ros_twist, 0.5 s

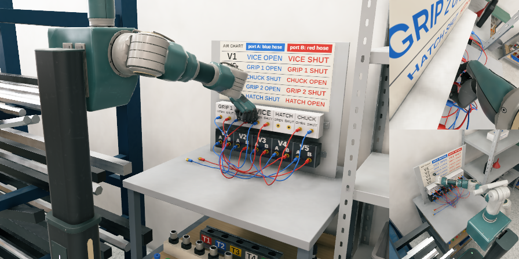R 699 -119 187, 22 13 -97, -2 -99 -14, 0, tips 15 36 106, 21 57 109, 7 45 63, -10 43 56, -22 42 51. Base. Camera -648 -842 562, 78 57 -26, 59 -80 0

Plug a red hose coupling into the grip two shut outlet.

twist: {linear: {x: -0.016, y: 0.002, z: -0.001}, angular: {x: 0.00, y: 0.00, z: -0.01}}
gripper: {position: 0.011}
thumb: {thumb_x: 0.002, thumb_y: -0.014, thumb_z: 0.001}
index: {index_x: -0.002, index_y: 0.024, index_z: -0.001}
middle: {middle_x: 0.000, middle_y: -0.002, middle_z: 0.008}
ring: {ring_x: 0.000, ring_y: -0.002, ring_z: 0.008}
little: {little_x: -0.001, little_y: -0.003, little_z: 0.006}
cmd_vel: {linear: {x: 0.001, y: 0.000}, angular: {z: 0.001}}
